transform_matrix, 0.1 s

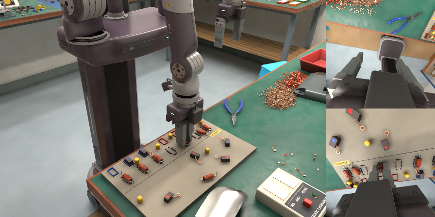R 410 -128 27, 0 0 -100, -1 -100 0, 16. L 288 216 202, -1 0 -100, 0 -100 0, 94. Base. Camera 819 -596 526, -61 58 -54, 69 72 -1
right matrix: 1.000 -0.005 0.003 0.410 -0.005 -1.000 0.004 -0.128 0.003 -0.004 -1.000 0.027; gripper: 0.016
left matrix: 1.000 0.000 -0.007 0.288 0.000 -1.000 -0.003 0.216 -0.007 0.003 -1.000 0.202; gripper: 0.094
base: 0.000 0.000 0.000

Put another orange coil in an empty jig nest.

right matrix: 1.000 -0.004 0.005 0.409 -0.004 -1.000 0.006 -0.128 0.005 -0.006 -1.000 0.027; gripper: 0.023
left matrix: 1.000 0.000 -0.007 0.289 0.000 -1.000 -0.003 0.216 -0.007 0.003 -1.000 0.202
